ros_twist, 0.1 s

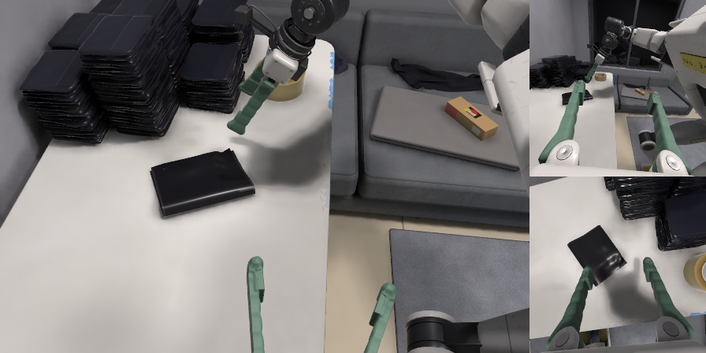R 585 -395 146, 50 -2 -86, -4 -100 0, 99. L 437 63 291, -7 -99 -7, -100 8 -5, 124. Camera 470 351 762, 7 -68 -73, -99 -11 1

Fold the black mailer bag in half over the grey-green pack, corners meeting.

right_twist: {linear: {x: 0.037, y: 0.003, z: -0.084}, angular: {x: 0.12, y: 0.44, z: -0.26}}
right_gripper: {position: 0.059}
left_twist: {linear: {x: 0.000, y: 0.000, z: 0.000}, angular: {x: 0.00, y: 0.00, z: 0.00}}
left_gripper: {position: 0.124}
